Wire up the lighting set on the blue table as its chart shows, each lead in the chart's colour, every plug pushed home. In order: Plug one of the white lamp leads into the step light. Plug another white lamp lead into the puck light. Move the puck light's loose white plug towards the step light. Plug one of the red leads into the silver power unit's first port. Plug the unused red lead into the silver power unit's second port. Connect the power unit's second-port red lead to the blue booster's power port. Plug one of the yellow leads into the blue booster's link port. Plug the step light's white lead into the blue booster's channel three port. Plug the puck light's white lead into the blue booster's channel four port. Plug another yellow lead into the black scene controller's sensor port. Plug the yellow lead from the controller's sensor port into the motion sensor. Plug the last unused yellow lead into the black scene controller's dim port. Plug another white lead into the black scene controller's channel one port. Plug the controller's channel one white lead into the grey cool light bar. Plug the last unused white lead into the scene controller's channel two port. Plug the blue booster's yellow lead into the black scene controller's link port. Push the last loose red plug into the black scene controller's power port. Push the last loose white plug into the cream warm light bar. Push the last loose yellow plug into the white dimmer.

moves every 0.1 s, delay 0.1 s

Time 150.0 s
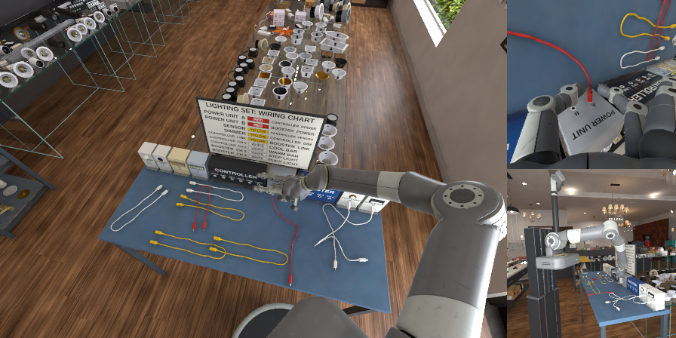C554 R526722375450583524421445526022t500476676i530621660m500521678r470625656e605598301 E548554

R480495482498518496500i500504496
R484498490498517496500
R486499494498516497500
R485499495498515497500i500503497
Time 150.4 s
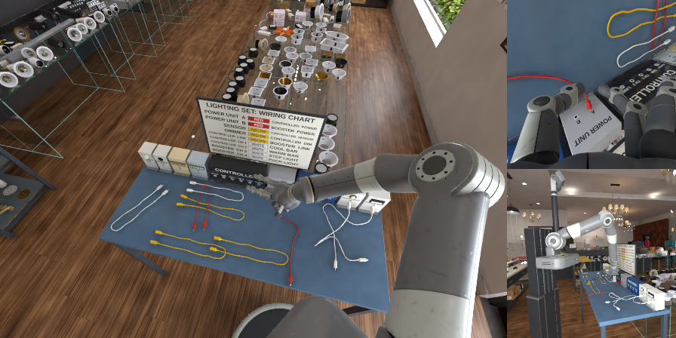C554 R519721369462586533428450549023t500476676i530621660m500522678r470625656e580578307 E548554

R484499496498516497500
R482499496497517496500e427478501
R481499495497517496500i500503497e425482497
R481499495497517497500e429487493
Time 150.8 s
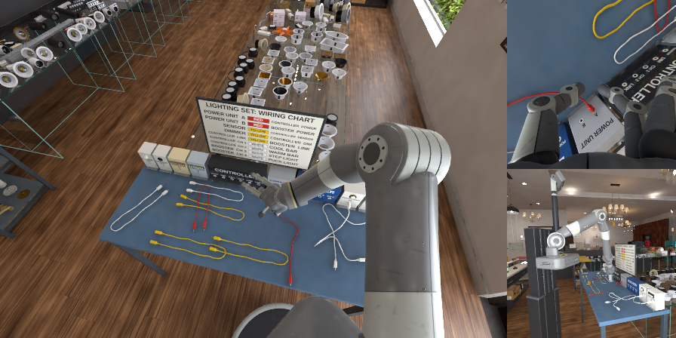C554 R512721368474589537442455568023t500476676i530621661m500522678r470625656e552569308 E548554

R481500495497517497500e432491490
R480500495497518496500i500503497e433495486
R479500494496520497500e433498481
R478500493495521497500i500503497e433501477
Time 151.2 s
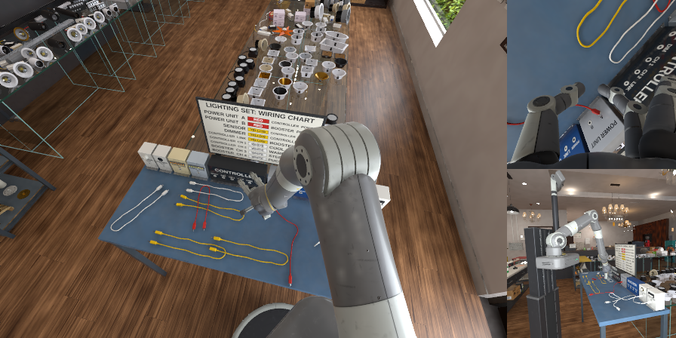C554 R504720366488592538463460584023t500476676i530619662m500522678r470625656e524566302 E548554

R477499494495521497500i500503497
R476500494495522498500i500503497
R475501493495523498500i500503497e443513472
R473501493495525499500e450516473
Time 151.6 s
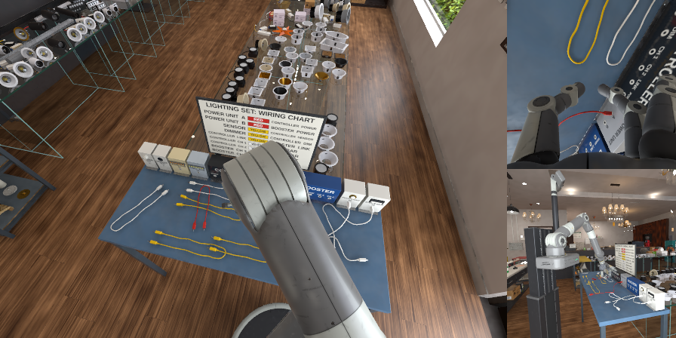C554 R494720363502595532493468594023t500476676i530617664m500522678r470625656e499569291 E548554

R470500492493530499500e451522472
R465500491492534500500
R462500491492536502500i500506495
R464501490493536503500
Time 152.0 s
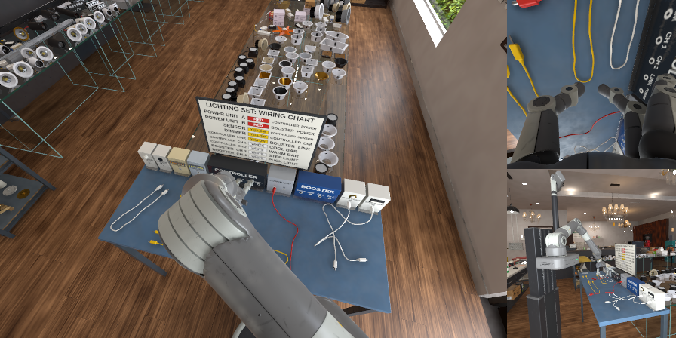C554 R480719360513598518542478588023t500476676i530616664m500522678r470625656e481579281 E548554

R466500491494535504500e487520497
R466500491494535505500i500505496e495516504
R467500492495536506500i500505496e501512508
R467500491496536507500i500505496e502509507
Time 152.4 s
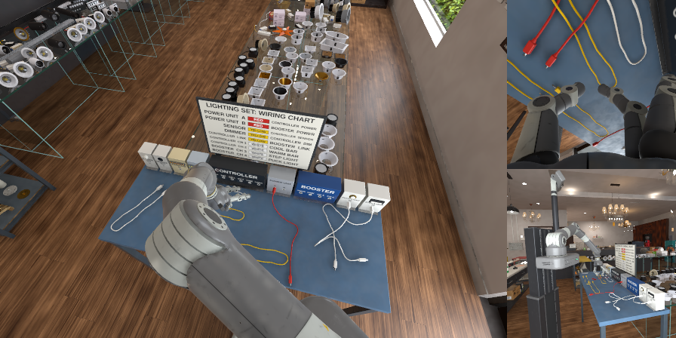C554 R464720355511599502584489553023t500476676i530621661m500522678r470625656e477587281 E548554

R467499491497535508500i500504496
R469501492498532508500e501503503
R475506493499527506500i500503497e502503504
R483509495499521505500
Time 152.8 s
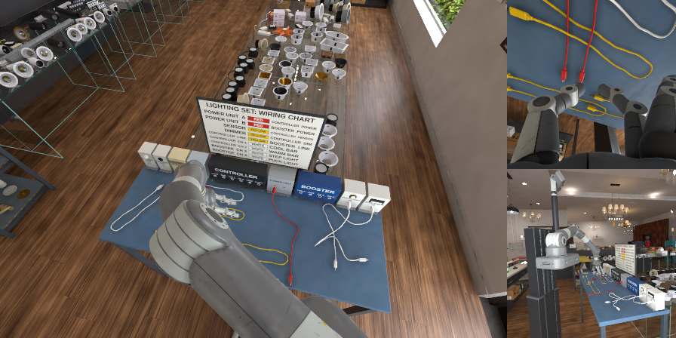C554 R450721352500600496600500506023t500476676i530621660m500522678r470625656e477590282 E548554

R490509497500512504500i500503497
R495506499501505502500i500504496
R498504498
hold
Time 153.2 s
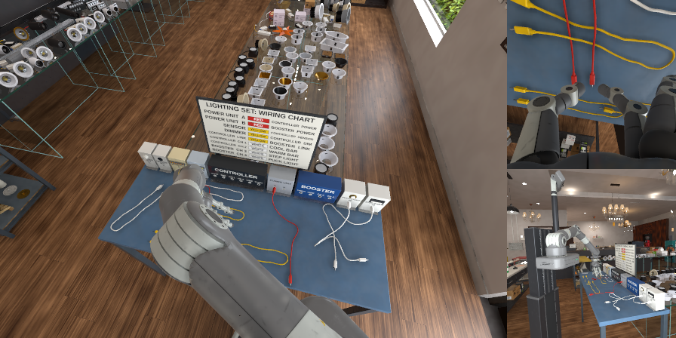C554 R447724351497600496600503494023t500476676i530621660m500522678r470625656e476591282 E548554

hold
hold
R501506501500499500500
R501512502500498500500
R501515502500498500500
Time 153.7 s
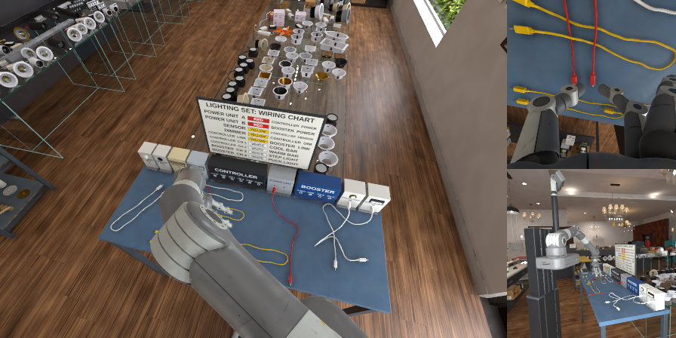C554 R447726351497600496600503495023t500476676i530621660m500522678r470625656e476594283 E548554

R500515502500498500500
R501516500
R501516500
R501513500
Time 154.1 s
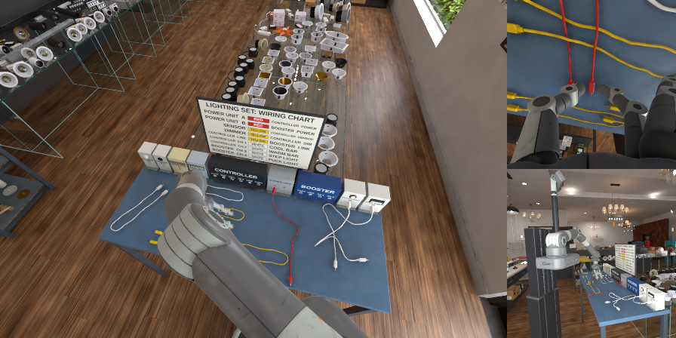C554 R447733352497600496600503497023t500476676i530621660m500522678r470625656e477599285 E548554

R500508500
hold
hold
Rt500504500i500503497m500496500
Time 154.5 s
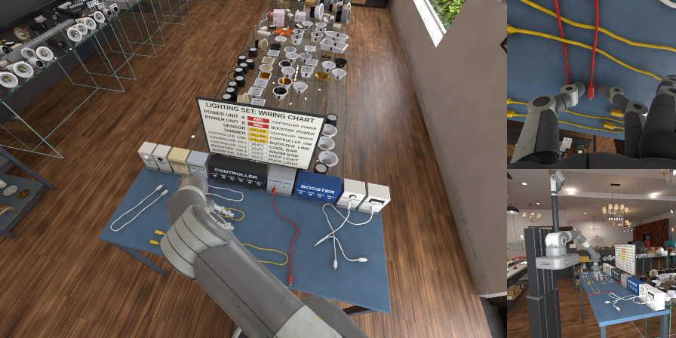C554 R447735352497600496600503497023t500476676i530621660m500522678r470625656e476601286 E548554

Rt500505500m500495500
Rt500505500
Rt500505500i500504496m500496500
Rt500505500m500496500
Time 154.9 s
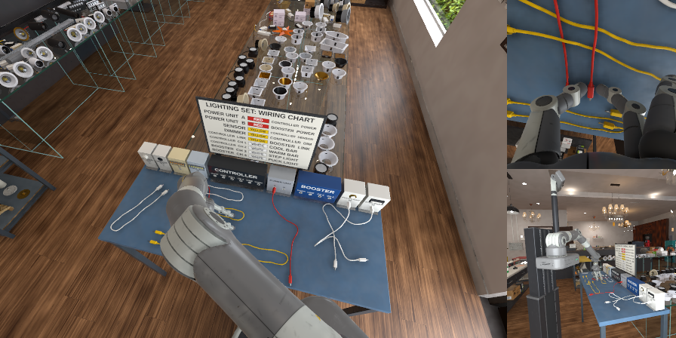C554 R448735352497600496600503497014t500481676i530620661m500518678r470625656e476601286 E548554

R500502499t500505500m500496500
Rt500505500m500496500
Rt500504498i500504496m500494498r500499501
Rt500512495i500501499m500481492r500495505
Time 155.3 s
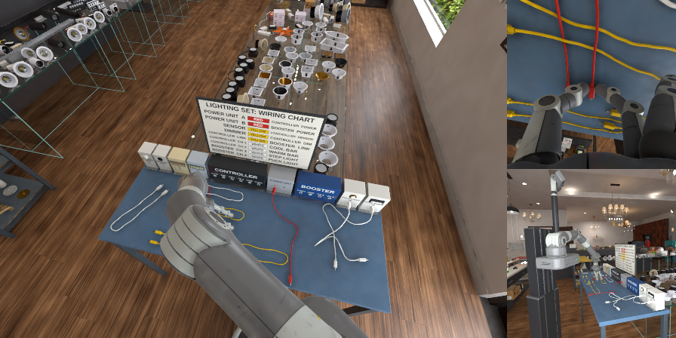C554 R447735352497600496600503497009t500484676i530620661m500516678r470625657e476600286 E548554

Rt500520490i500498502m500469484r500493506
Rt500522489i500495504m500467482r500493506
Rt500522489i500494505m500467482r500492506
Ri500493505r500492506
